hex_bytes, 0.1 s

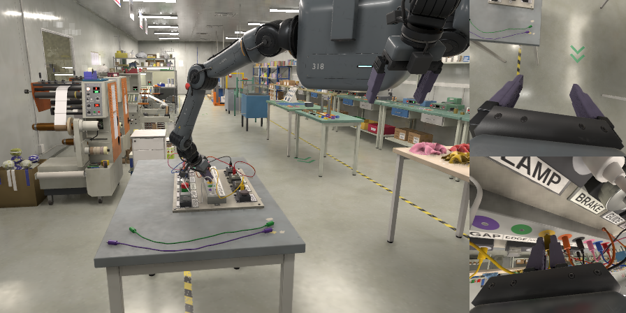R -123 512 1620, 41 77 48, -75 -1 66, 13. L 342 56 760, -2 87 50, 100 0 3, 94. Base. Camera 1408, 0 24 97, 100 -1 0

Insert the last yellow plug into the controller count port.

80B7F981480580B7FBFFF800800800800800800000800800800
